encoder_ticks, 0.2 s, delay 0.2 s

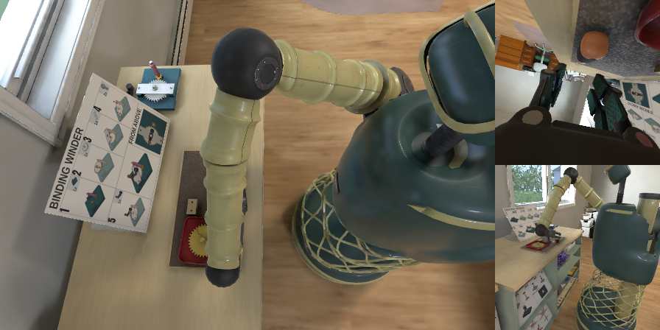R joints 135 -15 48 108 -50 -103 -5, 511 36 830, -1 -91 -41, 100 -2 1, 50. Torso joints 405. Base. Camera 395 270 1668, 8 -37 -93, -100 -2 -8
3588,1874,2595,3279,1484,874,1990,50,405,0,0,2048

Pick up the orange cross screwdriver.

3557,1857,2572,3260,1494,888,1999,50,405,0,0,2048
